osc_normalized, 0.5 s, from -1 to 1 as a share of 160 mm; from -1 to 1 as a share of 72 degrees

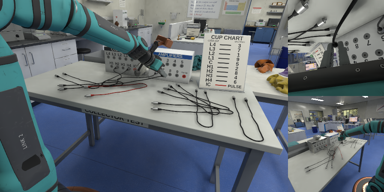R 681 -230 81, 58 -48 -66, 63 78 -1, 13. Camera -182 -386 364, 86 26 -43, 30 -95 3

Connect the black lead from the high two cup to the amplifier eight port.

[0.188, -0.067, -0.034, -0.011, -0.027, 0.219, 1.00]
